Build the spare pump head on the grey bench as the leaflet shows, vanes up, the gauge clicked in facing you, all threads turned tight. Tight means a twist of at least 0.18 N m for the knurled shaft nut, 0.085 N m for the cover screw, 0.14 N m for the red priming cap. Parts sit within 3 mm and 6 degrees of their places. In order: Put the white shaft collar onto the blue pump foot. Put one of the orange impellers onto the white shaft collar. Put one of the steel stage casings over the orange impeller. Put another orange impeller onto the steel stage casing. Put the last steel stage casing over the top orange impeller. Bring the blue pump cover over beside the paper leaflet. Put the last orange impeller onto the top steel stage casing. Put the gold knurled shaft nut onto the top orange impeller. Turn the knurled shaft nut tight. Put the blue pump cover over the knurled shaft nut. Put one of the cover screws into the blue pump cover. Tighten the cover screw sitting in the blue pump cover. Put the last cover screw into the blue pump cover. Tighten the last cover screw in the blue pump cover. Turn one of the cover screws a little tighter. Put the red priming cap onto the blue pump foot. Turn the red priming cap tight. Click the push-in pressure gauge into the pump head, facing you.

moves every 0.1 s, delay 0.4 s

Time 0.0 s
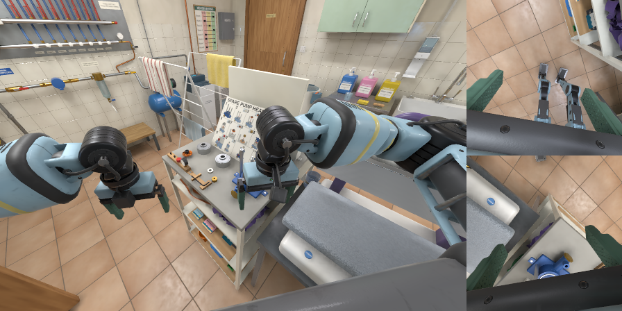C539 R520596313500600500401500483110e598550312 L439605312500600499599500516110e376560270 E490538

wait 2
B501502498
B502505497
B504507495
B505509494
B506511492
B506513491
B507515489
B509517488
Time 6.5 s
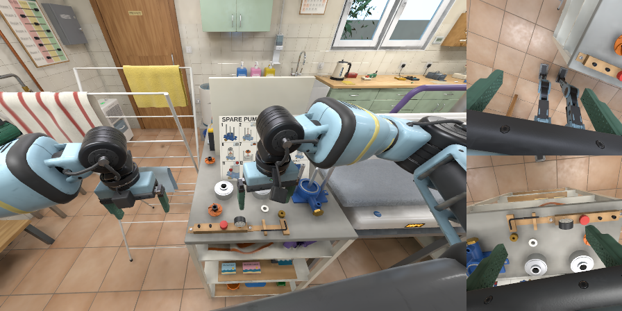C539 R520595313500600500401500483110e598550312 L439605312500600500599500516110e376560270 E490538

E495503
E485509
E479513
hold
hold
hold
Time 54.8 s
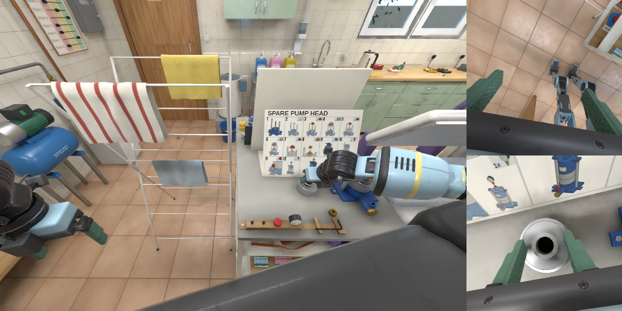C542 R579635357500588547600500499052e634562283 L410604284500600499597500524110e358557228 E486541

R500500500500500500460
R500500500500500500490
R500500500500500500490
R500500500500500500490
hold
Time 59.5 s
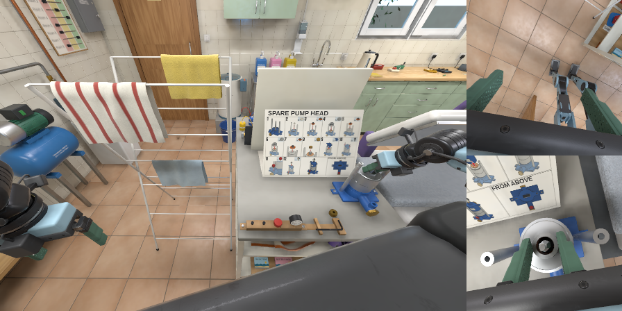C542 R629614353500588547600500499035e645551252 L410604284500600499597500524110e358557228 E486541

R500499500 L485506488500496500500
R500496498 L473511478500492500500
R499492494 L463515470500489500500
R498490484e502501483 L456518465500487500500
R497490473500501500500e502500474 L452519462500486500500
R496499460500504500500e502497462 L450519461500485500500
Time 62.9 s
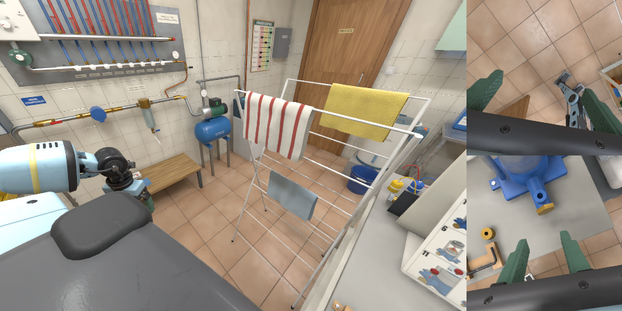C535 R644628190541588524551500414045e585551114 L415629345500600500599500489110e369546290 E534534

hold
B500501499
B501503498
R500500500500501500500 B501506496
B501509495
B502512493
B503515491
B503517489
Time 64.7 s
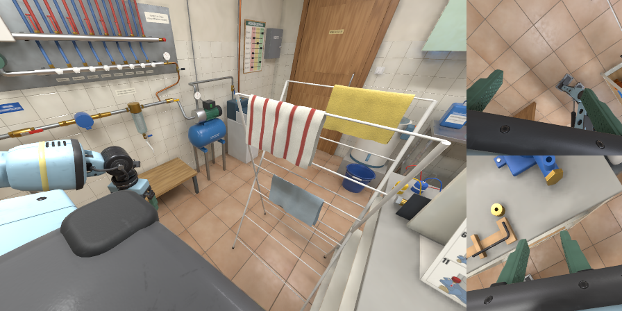C535 R644628189541588524550500413045e582551115 L415629345499600500599500489110e369546293 E534534

B507537477
B507538476
B507539475
B507539476
B508539476
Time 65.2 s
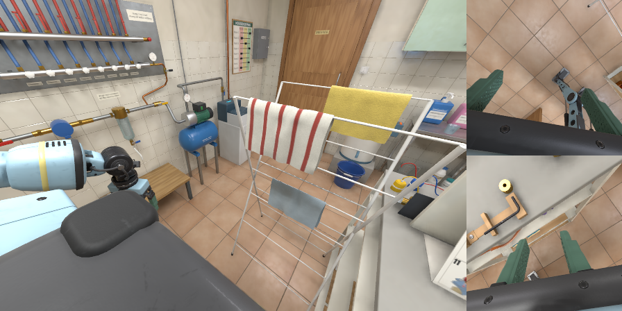C535 R644628189541588524550500413045e582551115 L415629345499600500599500489110e368546293 E534534

B508539475
R500500501 B508539475
B507539476
B507538476
B507537476
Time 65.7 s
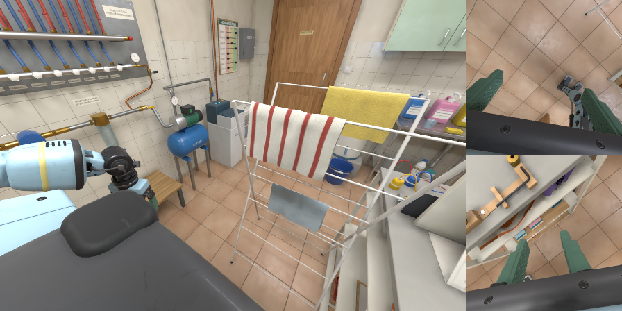C535 R644628189541588524550500413045e585551114 L415629345500600499599500489110e370546291 E534534

B507537477
B507536478
B507534479
B506532479
B506531480
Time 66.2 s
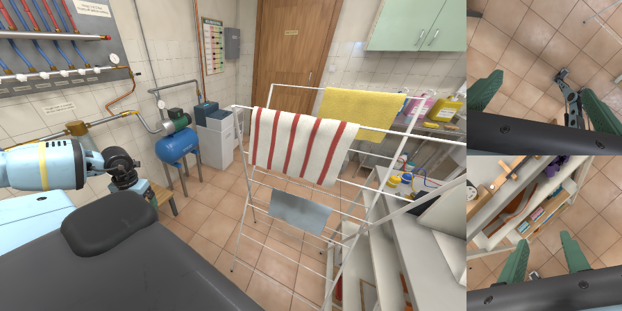C535 R644628189541588524550500413045e582551115 L415629345500600500599500489110e369546293 E534534

B505529482
B505527483
B505525484
B504523486
B504521487
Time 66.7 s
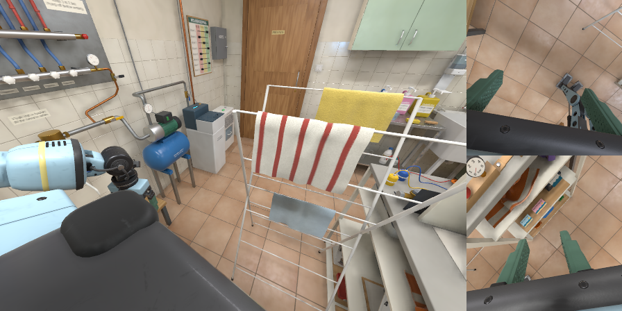C535 R644628189541588524550500413045e583551114 L415629345500600500599500489110e369546293 E534534

B503518488
B503516490
B502513492
B502510494
B501508495
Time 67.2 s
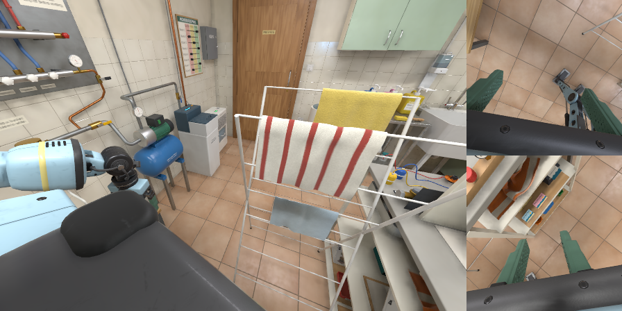C535 R644628189541588524550500413045e584551114 L415629345500600499599500489110e369546292 E534534

hold
B500502499
B500502499
B500503497
B499505494
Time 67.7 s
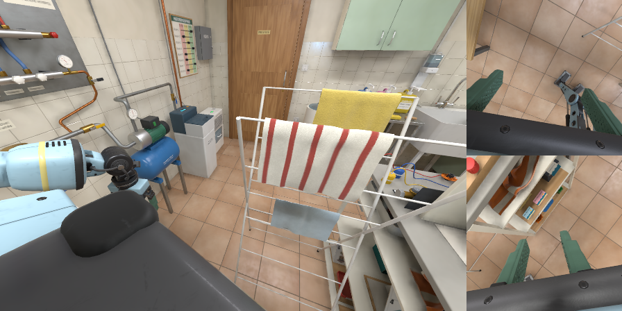C535 R644628189541588524550500413045e584551114 L415629345500600499599500489110e369546291 E534534

B498507491
B497510489
B497512487
B496514485
B496516482
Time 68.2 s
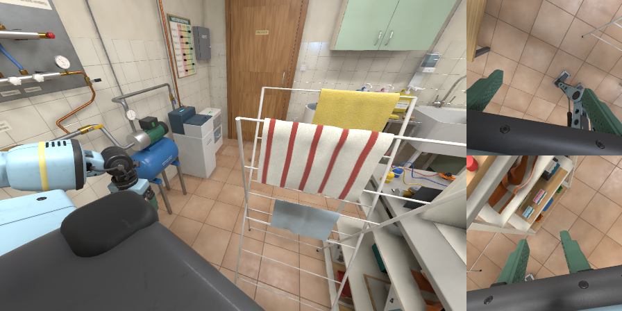C535 R644628189541588524550500413045e584551114 L415629345500600500599500489110e369546291 E534534

B496518479
B495519477
B494521476
B494523474
B494525471
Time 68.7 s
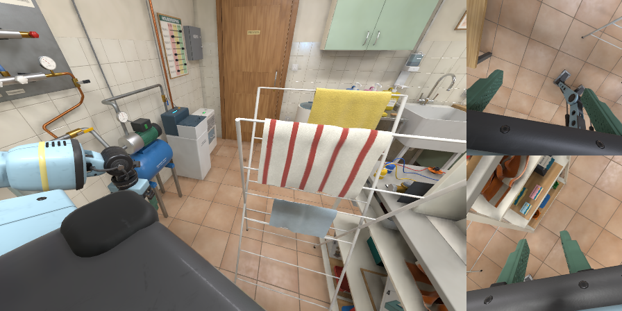C535 R644628189541588524550500413045e582551114 L415629345500600500599500489110e369546292 E534534

B493527469
B493529468
B493530466
B492531464
B492533462
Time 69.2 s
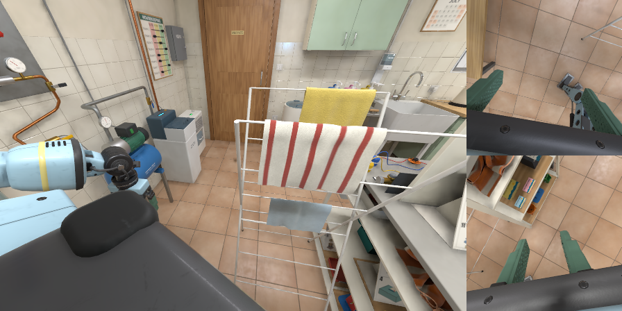C535 R644628189541588524550500413045e584551114 L415629345499600499599500489110e369546291 E534534

B492534461
B491535460
B491536459
B491538458
B491538457
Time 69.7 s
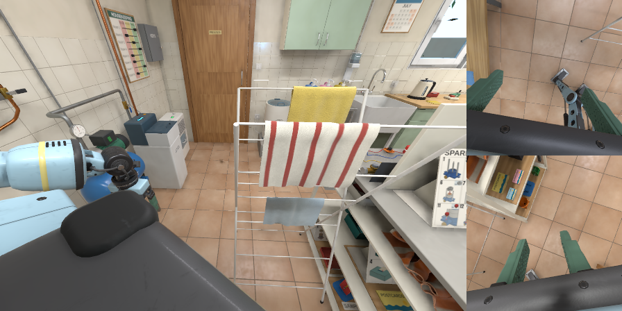C535 R644628189541588524550500413045e585551114 L415629345500600500599500489110e370546291 E534534

B491539456
B491539455
B490540455
B490540455
B490541454
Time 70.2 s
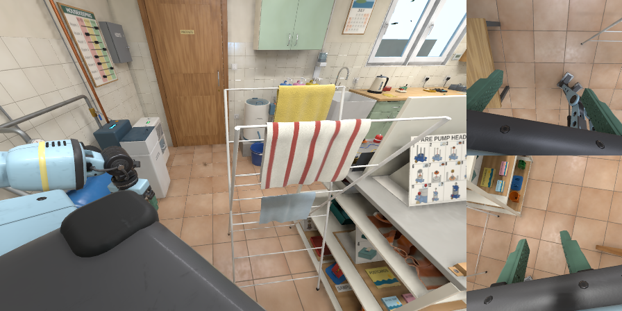C535 R644628189541588524550500413045e585551114 L415629345500600499599500489110e370546291 E534534

B491541454
B491541454
B491540454
B490540454
B490540454
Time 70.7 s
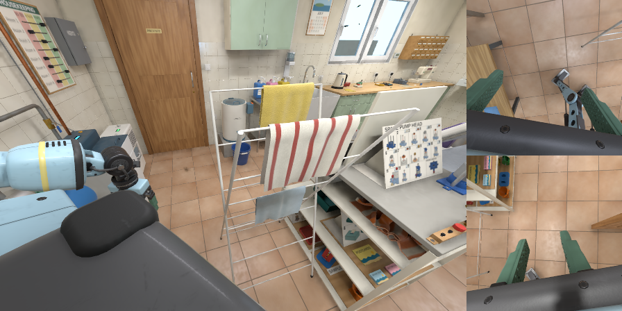C535 R644628189541588524550500413045e580551113 L415629345500600500599500489110e369546294 E534534

B491539455
B491538456
B491538457
B491537458
B491536459
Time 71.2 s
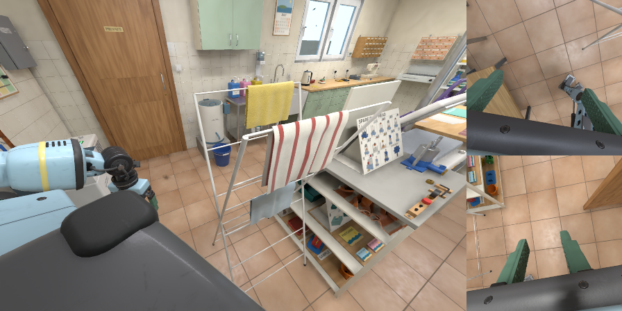C535 R644628189541588524550500413045e585551114 L415629345500600500599500489110e370546291 E534534

B491535460
B492534462
B492533463
B492531464
B493530466
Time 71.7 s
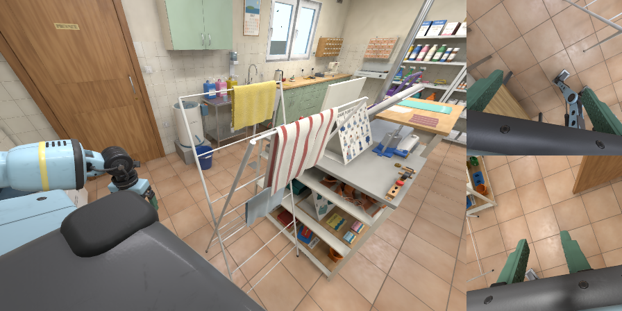C535 R644628189541588524550500413045e585551114 L415629345500600499599500489110e370546291 E534534

B493529468
B493527470
B494525471
B494523473
B494521476
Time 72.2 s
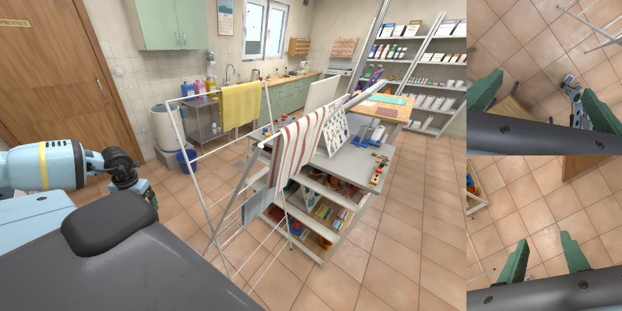C535 R644628189541588524550500413045e582551113 L415629345500600500599500489110e369546293 E534534

B495519478
B496517480
B496516482
B496514485
B497511487
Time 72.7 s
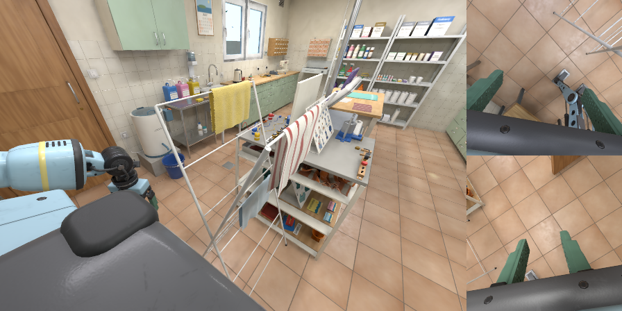C535 R644628189541588524550500413045e583551113 L415629345500600499599500489110e369546292 E534534

B498509490
B498507492
B498505494
hold
hold
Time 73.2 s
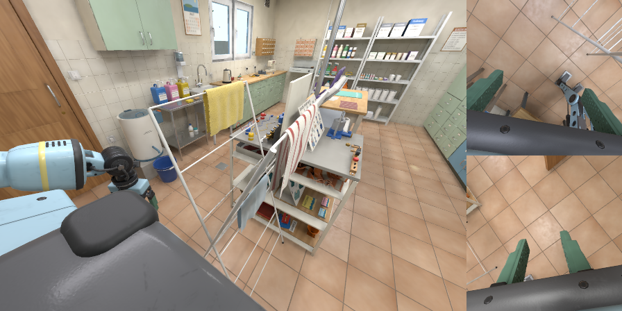C535 R644628189541588524550500413045e584551114 L416629345500600499599500489110e370546291 E535534

B500501500
B500504500
B500506500
B500507500
B500509500
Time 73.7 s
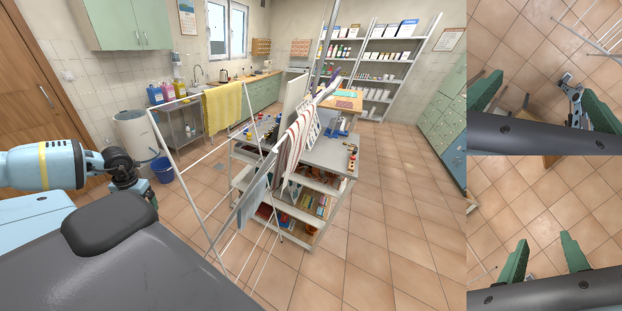C535 R644628189541588524550500413045e584551114 L415629345500600500599500489110e369546291 E534534

B500511500
B500513500
B500514500
B501516500
B501518500
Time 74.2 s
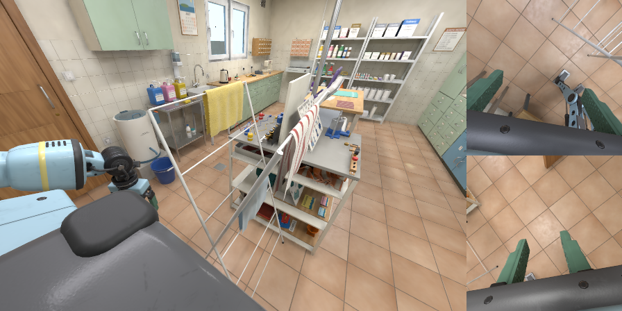C535 R644628189541588524550500413045e584551114 L415629345500600500599500489110e369546291 E534534

B500520500
B500521500
B500522500
B500524500
B500526500
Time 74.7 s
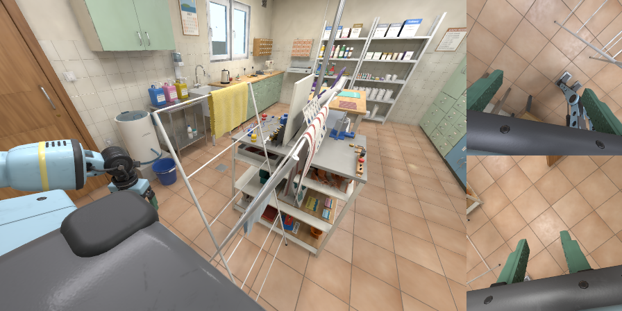C535 R644628189541588524550500413045e583551114 L415629345500600500599500489110e368546291 E534534

B500527500
B500528500
B500529500
B500531500
B500532500
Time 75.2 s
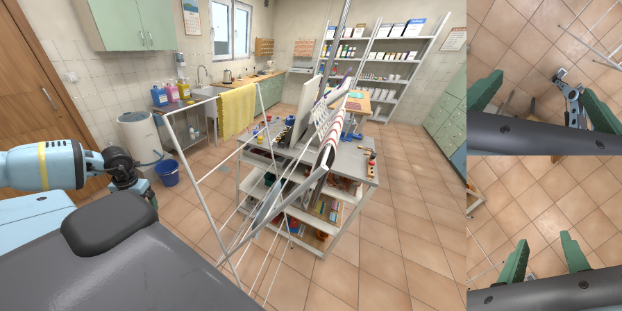C535 R644628189541588524550500413045e583551115 L415629345500600500599500489110e368546292 E534534

B500533500
B501534500
B501536500
B500536500
B500537500
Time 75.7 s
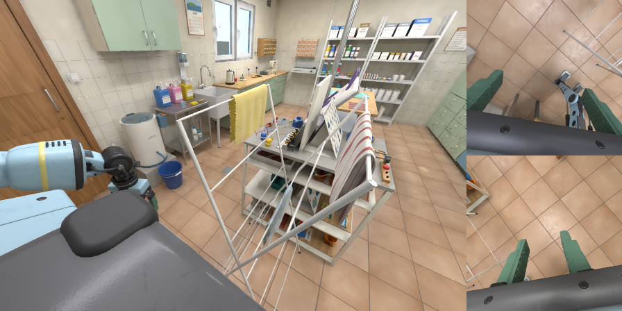C535 R644628189541588524550500413045e585551114 L415629345500600500599500489110e370546291 E534534

B500538500
B500538500
B500539501
B500539501
B500539500
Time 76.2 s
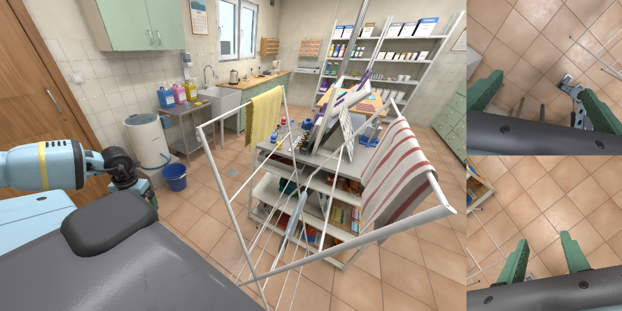C535 R644628189541588524550500413045e585551114 L415629345500600500599500489110e369546291 E534534

B500540500
B501541500
B501541500
B500540500
B500540500
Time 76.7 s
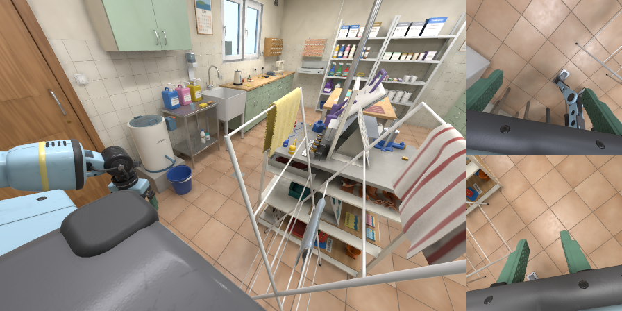C535 R644628189541588524550500413045e585551114 L415629345500600500599500489110e369546291 E534534

B500540500
B500540500
B500540500
B500540500
B500539500
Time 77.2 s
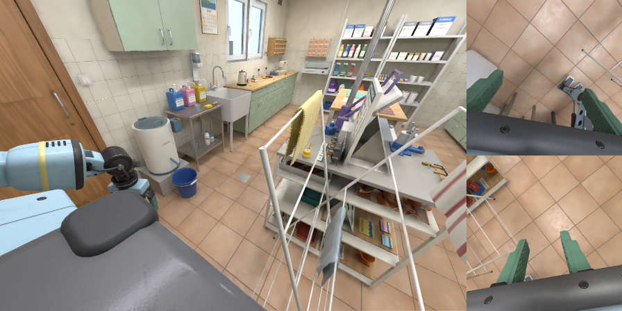C535 R644628189541588524550500413045e583551115 L415629345500600500599500489110e368546292 E534534

B501538500
B501538500
B500538500
B500537500
B500535500
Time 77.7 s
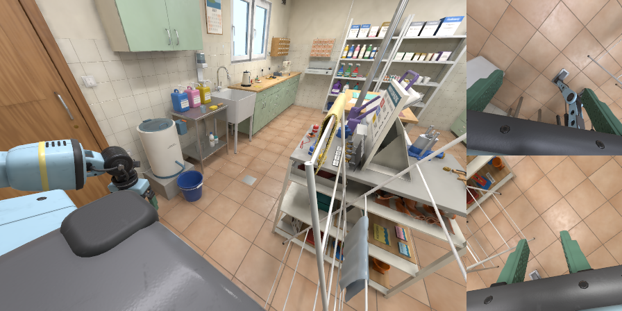C535 R644628189541588524550500413045e583551115 L415629345500600500599500489110e368546292 E534534

B500534500
B500534500
B500533500
B500531501
B500530501
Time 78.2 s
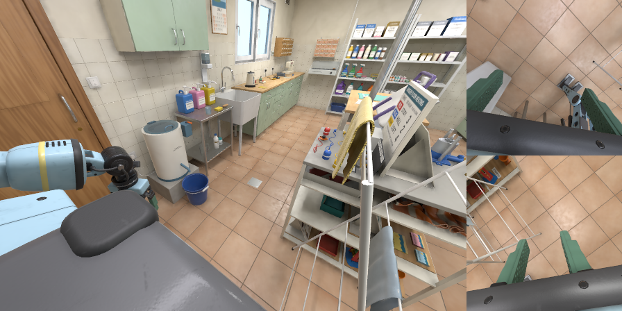C535 R644628189541588524550500413045e585551114 L415629345500600500599500489110e370546291 E535534

B500529500
B501528500
B501526500
B500525500
B500523500
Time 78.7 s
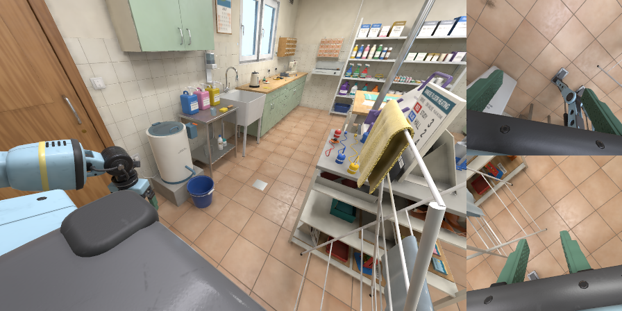C535 R644628189541588524550500413045e583551115 L415629345500600500599500489110e368546292 E534534

B500522500
B500520500
B500518500
B500517500
B500515500
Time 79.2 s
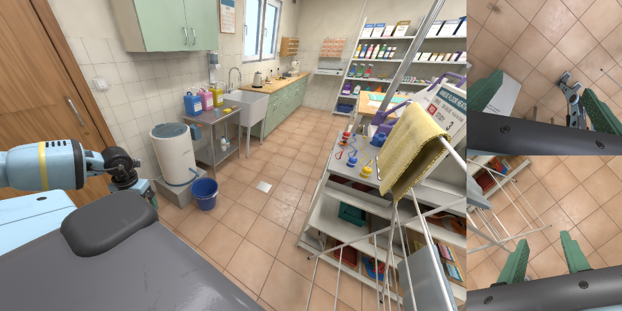C535 R644628189541588524550500413045e584551114 L415629345500600500599500489110e369546291 E534534

B500513500
B500512500
B500510500
B500508500
B500506500
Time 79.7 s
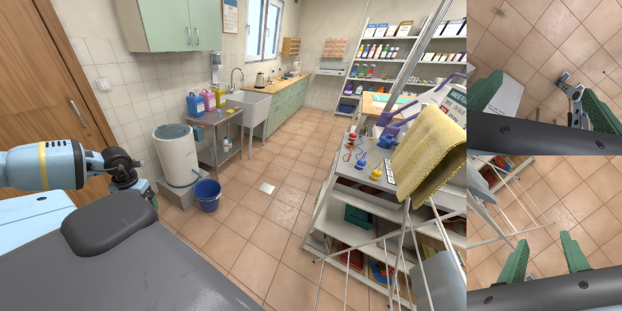C535 R644628189541588524550500413045e584551114 L415629345500600499599500489110e369546291 E534534

B500504500
B500502500
B500501499
B501502497
B503505494
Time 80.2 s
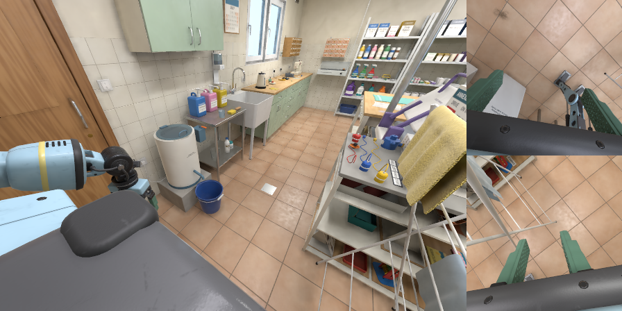C535 R644628189541588524550500413045e585551114 L415629345500600499599500489110e370546291 E534534

B504508490
B505511486
B507513483
B508515479
B509518475
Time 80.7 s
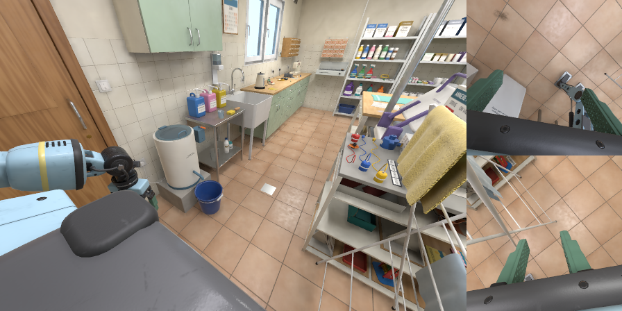C535 R644628189541588524550500413045e584551114 L415629345500600500599500489110e369546291 E534534

B511520472
B512522469
B513524466
B515527464
B516529461
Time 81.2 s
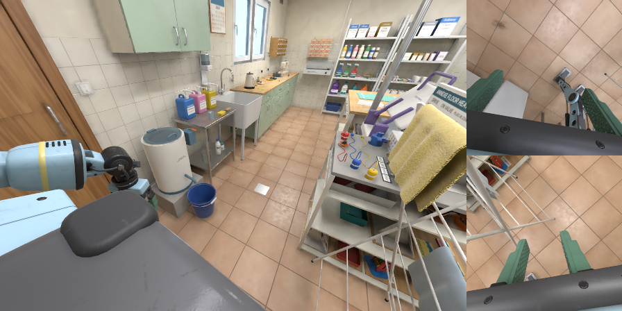C535 R644628190541588524550500413045e585551114 L415629345500600500599500489110e369546291 E534534

B517530458
B517531456
B518533454
B519534452
B520536450
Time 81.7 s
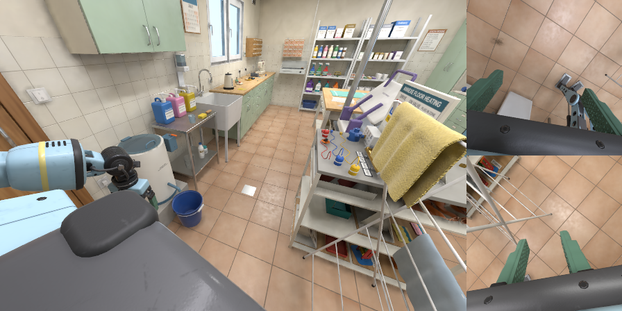C535 R644628189541588524550500413045e582551114 L415629345500600500599500489110e370546295 E534534

B521537449
B521537448
B522538447
B522538446
B522538446
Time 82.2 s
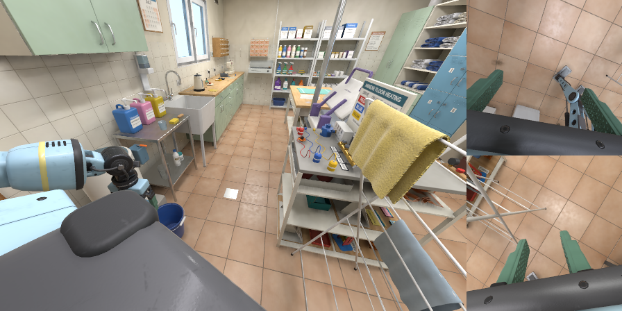C535 R644628189541588524550500413045e585551114 L415629345500600499599500489110e370546291 E534534

B522538446
B521538447
B521538447
B521538448
B521537448
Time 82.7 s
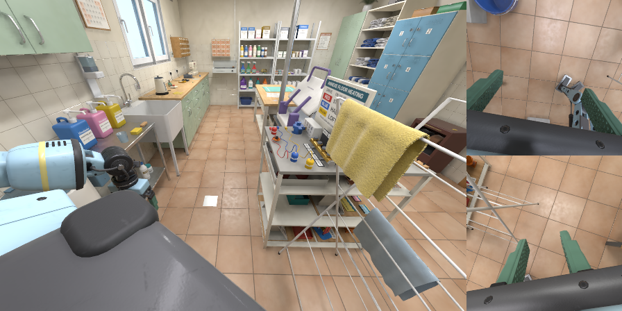C535 R644628189541588524550500413045e585551114 L415629345500600499599500489110e370546291 E534534

B520536449
B520535451
B519534453
B518532455
B517531457
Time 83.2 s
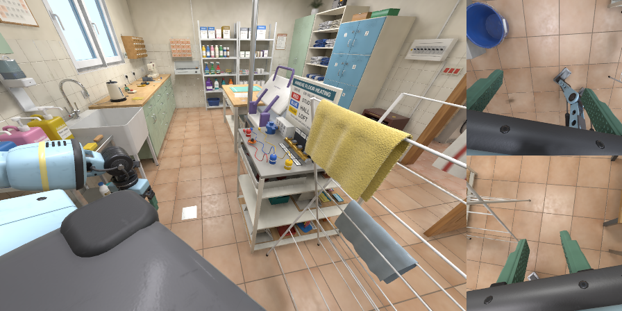C535 R644628189541588524550500413045e585551113 L416629345500600499599500489110e370546291 E535534

B516529460
B515527462
B514525464
B513524467
B511522471
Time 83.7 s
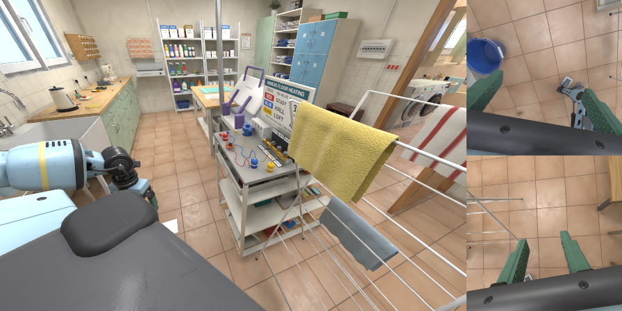C535 R644628189541588524550500413045e585551114 L415629345500600499599500489110e370546291 E534534

B510519474
B509516478
B507513481
B506511484
B505509488
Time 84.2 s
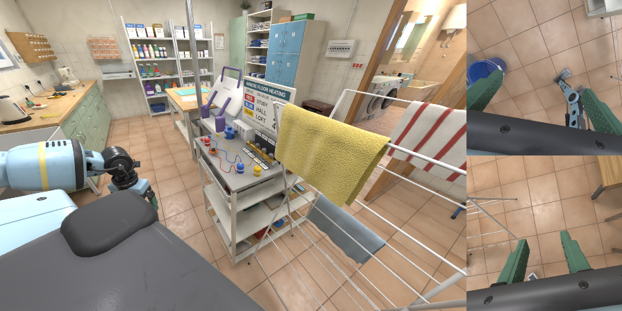C535 R644628189541588524550500413045e585551113 L416629345500600499599500489110e370546290 E534534

B503506492
B501503496
hold
hold
hold
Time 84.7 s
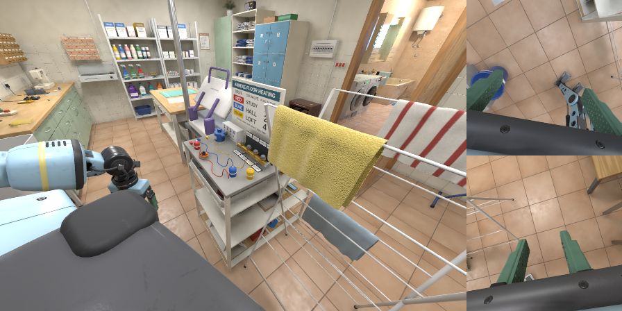C535 R644628189541588524550500413045e584551114 L415629345500600499599500489110e370546291 E534534

hold
hold
hold
B500502499
B500505499
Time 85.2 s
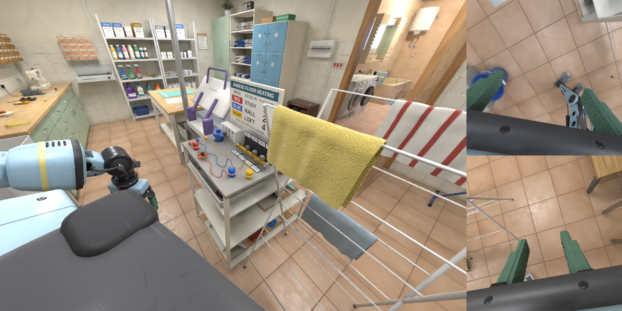C535 R644628189541588524550500413045e585551114 L415629345500600500599500489110e370546291 E534534

B501507498
B501508498
B501510497
B501511497
B502513497
